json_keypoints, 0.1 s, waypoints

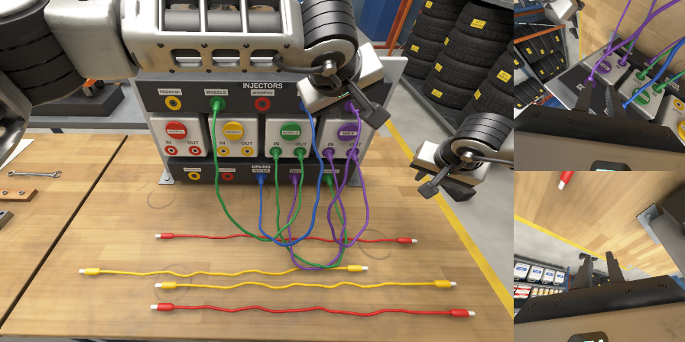R 486 -407 149, 38 -28 -88, 58 82 -1, 25. L 505 -167 328, 53 -45 -72, 0 84 -54, 25. Base. Head 0 46. Camera 121 0 553, 70 0 -72, 0 -100 0
{"right": {"points": [440.2, -374.1, 254.3, 473.1, -425.9, 148.7, 499.1, -389.1, 148.4]}, "left": {"points": [441.8, -112.1, 414.2, 505.2, -147.5, 316.1, 505.2, -185.8, 340.3]}, "base": [0.0, 0.0, 0.000], "head": [0.000, 0.802]}

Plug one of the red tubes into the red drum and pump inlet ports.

{"right": {"points": [428.5, -357.6, 247.0, 457.1, -414.3, 142.7, 487.1, -380.6, 142.4]}, "left": {"points": [395.7, -64.2, 420.5, 462.4, -76.1, 318.9, 468.0, -117.1, 337.5]}, "base": [0.1, 0.0, 0.000], "head": [-0.009, 0.792]}
